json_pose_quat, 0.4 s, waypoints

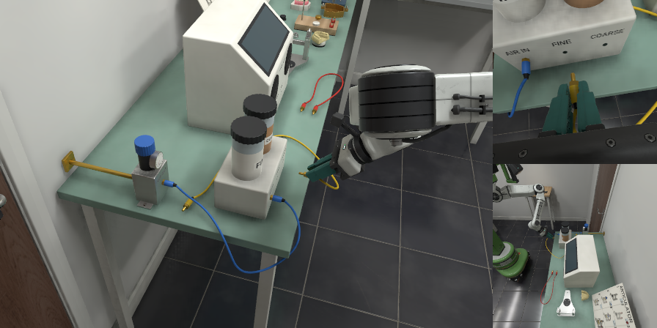R 782 -79 944, 68 5 -73, 7 -100 0, 13. Base. Camera 696 698 1644, 23 -71 -67, -93 -35 4
{"arm": {"position": [0.782, -0.079, 0.944], "rotation": [0.012, -0.929, -0.035, -0.367], "gripper": 0.013}, "base": [0.000, 0.000, 0.000]}

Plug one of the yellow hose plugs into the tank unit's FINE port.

{"arm": {"position": [0.808, -0.068, 0.921], "rotation": [0.013, -0.930, -0.035, -0.366], "gripper": 0.000}}
